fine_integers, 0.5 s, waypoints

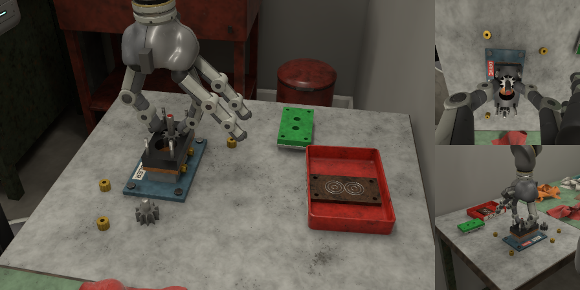R 501 37 86, 3 0 -100, 99 10 3, 26, tips 0 -28 176, 30 118 162, 0 22 178, -30 120 161. Base. Camera 780 -533 512, -26 75 -60, 95 31 -3
50053,3738,8631,20888,23154,260,2642,0,-2778,17593,3034,11800,16212,0,2194,17793,-3034,12023,16081,0,0,0

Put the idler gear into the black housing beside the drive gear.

50210,2769,13682,20875,23144,279,2198,0,-2412,17600,3034,12499,15644,0,2172,17855,-3034,12431,15699,15,0,3
